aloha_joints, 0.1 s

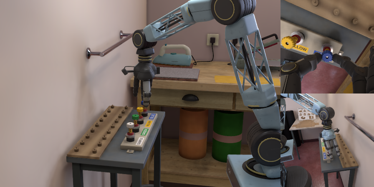R joints 6 14 -39 105 9 65 33, 501 -360 84, -1 0 -100, 15 -99 0, 23, tips 0 -25 175, 30 108 170, 0 21 178, -30 106 171. Torso joints 273. Camera 495 1294 607, 2 -96 -28, -100 -2 0
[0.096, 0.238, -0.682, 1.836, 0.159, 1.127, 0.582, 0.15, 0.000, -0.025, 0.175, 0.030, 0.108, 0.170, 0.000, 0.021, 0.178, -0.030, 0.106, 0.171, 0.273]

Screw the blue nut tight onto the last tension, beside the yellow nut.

[0.100, 0.239, -0.677, 1.832, 0.167, 1.130, 0.564, 0.14, 0.000, -0.024, 0.175, 0.030, 0.107, 0.170, 0.000, 0.021, 0.177, -0.030, 0.102, 0.174, 0.273]
